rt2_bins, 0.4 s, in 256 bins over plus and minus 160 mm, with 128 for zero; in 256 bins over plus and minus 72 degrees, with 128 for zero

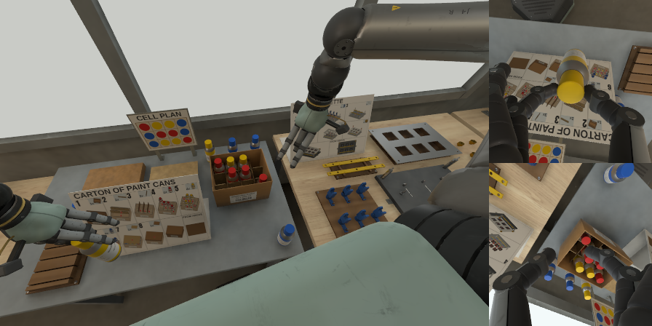R 444 -337 375, 0 0 -100, -50 87 0, 37, tips 0 -28 145, 23 102 129, 0 26 147, -23 100 132. L 383 313 333, -4 -9 -99, 15 98 -10, 28, tips 0 24 145, 23 -79 145, 0 -21 146, -23 -79 145. Base. Camera 125 -24 803, 57 -21 -79, -34 -94 0

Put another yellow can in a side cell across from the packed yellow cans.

0 128 128 128 128 128 128 181 128 128 128 128 128 128 128 128 128 128 128 128 148 84 201 128 129 162 230 128 128 128 128 128 128 128 128 128 128 128 128 128 128 128
